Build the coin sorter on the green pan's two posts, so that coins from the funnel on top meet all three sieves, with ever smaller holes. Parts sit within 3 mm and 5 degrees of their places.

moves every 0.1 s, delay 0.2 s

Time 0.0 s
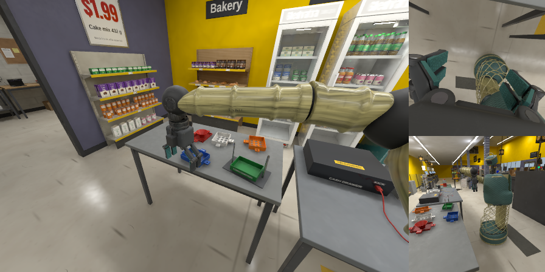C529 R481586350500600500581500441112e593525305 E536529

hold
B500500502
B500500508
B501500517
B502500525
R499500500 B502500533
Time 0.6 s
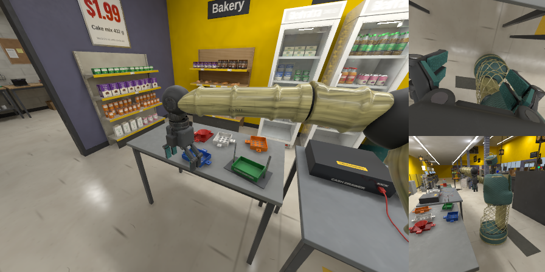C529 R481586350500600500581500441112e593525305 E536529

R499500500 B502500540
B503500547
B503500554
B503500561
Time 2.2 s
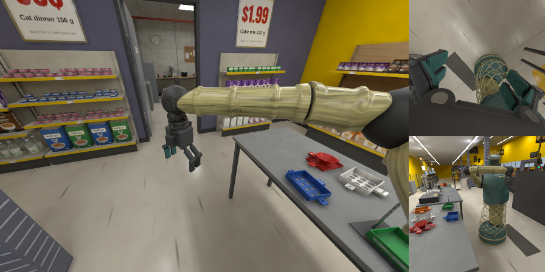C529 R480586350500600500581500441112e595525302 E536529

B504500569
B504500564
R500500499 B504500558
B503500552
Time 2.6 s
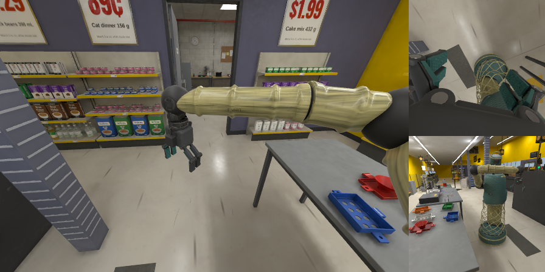C529 R480586350500600500581500441112e594525303 E536529

B503500545
B503500538
R501500500 B502500530
B501500521
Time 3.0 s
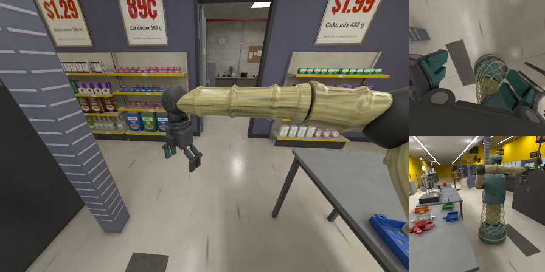C529 R481586349501600500581500441112e593525304 E536529

B501500513
R501499500
B506500501
B517500499
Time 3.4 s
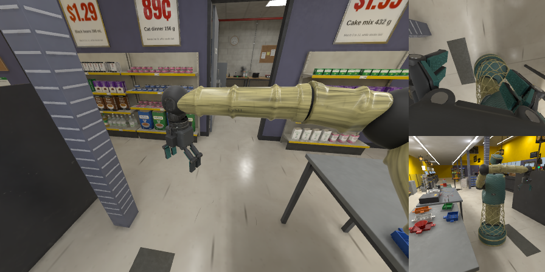C529 R481586349501600500581500441112e593525305 E536529

B529500500
B539500501
R501501501 B548500501
B556500501
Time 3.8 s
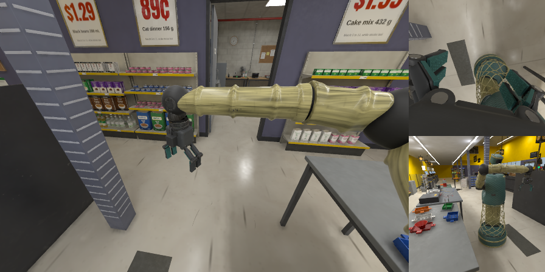C529 R481586350500600500581500441112e591525304 E536529

B561500501
B563500501
B565500500
B563500500
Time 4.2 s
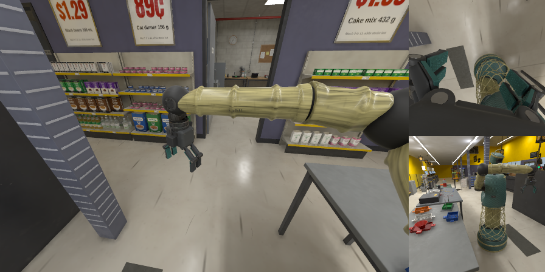C529 R481586350500600500581500441112e591525303 E536529

B558500500
B551500500
B542500500
B532500500
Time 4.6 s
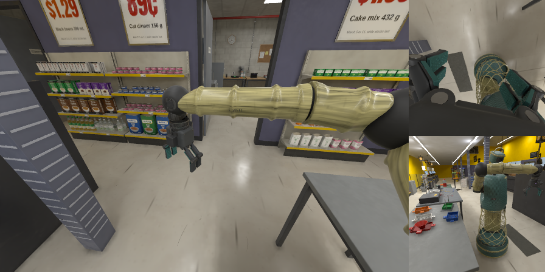C529 R481586349500600500581500441112e592525305 E536529

B521500500
B509500500
B502500495
B500500486
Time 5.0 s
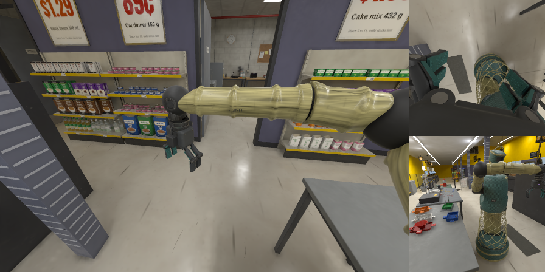C529 R481586349500600500581500441112e592525304 E536529

B501500476
B501500467
R501500500 B502500459
B503500452
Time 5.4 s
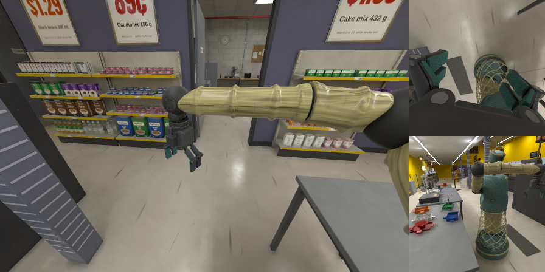C529 R481586349500600500581500441112e591525306 E536529

B503500445
R501500500 B503500438
B504500432
R501499499 B505500428
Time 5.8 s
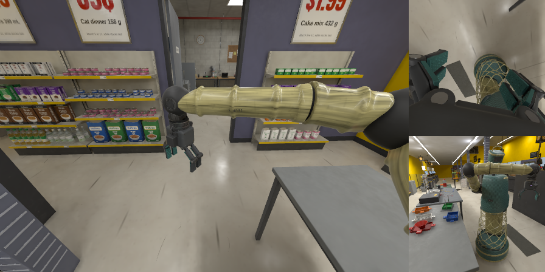C529 R481586349500600500581500441112e590525307 E536529

B505500424
B505500421
B505500419
B505500418
